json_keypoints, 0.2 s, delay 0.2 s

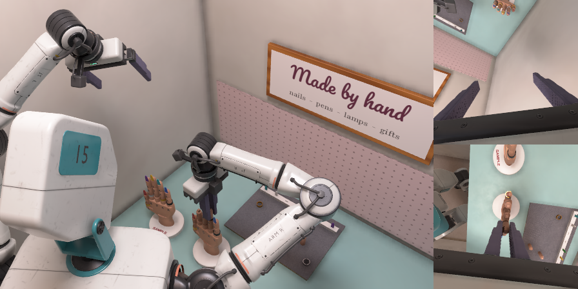R 344 -206 1022, 0 0 -100, 81 -59 0, 16. L 495 15 1379, 56 -10 -82, -5 99 -15, 128. Base. Camera -338 -342 1930, 73 11 -68, 9 -99 -6
{"right": {"points": [344.4, -206.3, 1141.9, 329.5, -195.7, 1022.0, 358.4, -216.8, 1021.9]}, "left": {"points": [427.8, 26.3, 1478.0, 491.8, 87.9, 1368.5, 498.8, -58.3, 1390.4]}, "base": [0.0, 0.0, 0.000]}

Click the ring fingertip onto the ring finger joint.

{"right": {"points": [344.7, -205.2, 1124.5, 336.0, -199.4, 1004.5, 352.2, -211.2, 1004.4]}, "left": {"points": [428.3, 26.4, 1478.0, 492.3, 88.1, 1368.5, 499.3, -58.1, 1390.4]}, "base": [-0.2, 0.1, 0.000]}
